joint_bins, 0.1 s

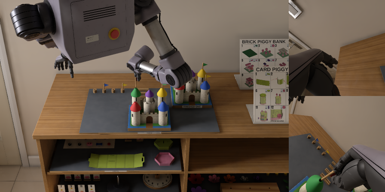R joints -37 15 122 -11 -48 33, 287 -360 219, 5 -6 -100, 96 -27 6, 0, tips 15 42 124, 21 54 125, 5 53 125, -12 43 55, -28 40 51. L joints 53 -23 8 136 33 -135, 615 -95 184, 0 0 -100, -100 0 0, 96, tips 15 12 123, 26 -105 124, 5 -106 125, -16 -106 122, -40 -102 103. Torso joints 709. Base. Camera -1355 562 1251, 74 -43 -52, -51 -86 -1

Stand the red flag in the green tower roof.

128 127 126 127 130 128 0 128 128 128 128 128 128 128 128 128 128 128 128 128 128 128 128 128 128 128 128 128 255 128 128 128 128 128 128 128 128 128 128 128 128 128 128 128 128 128 128 128
